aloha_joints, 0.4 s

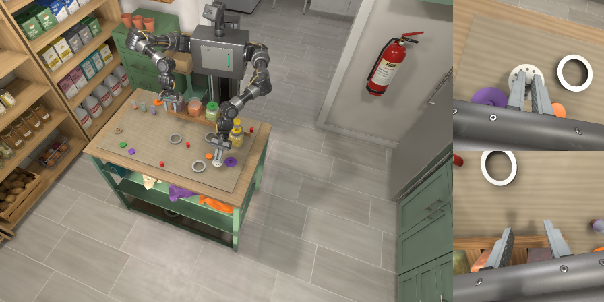R joints 124 25 -118 110 -66 17 -10, 528 -193 153, 14 1 -99, 4 -100 0, 46. L joints 102 15 -116 65 -49 -5 -44, 779 167 88, 58 -8 -81, -14 -99 0, 11. Torso joints 685. Base. Camera 1609 432 1341, -58 -15 -80, -24 97 -1
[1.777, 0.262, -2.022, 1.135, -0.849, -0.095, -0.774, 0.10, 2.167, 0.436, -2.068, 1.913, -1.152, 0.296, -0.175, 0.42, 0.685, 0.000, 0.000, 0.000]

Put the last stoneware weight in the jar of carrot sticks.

[1.873, 0.309, -1.930, 1.556, -0.988, -0.227, -0.556, 0.07, 2.125, 0.598, -2.180, 1.760, -1.142, 0.271, -0.508, 0.42, 0.685, 0.000, 0.000, 0.000]
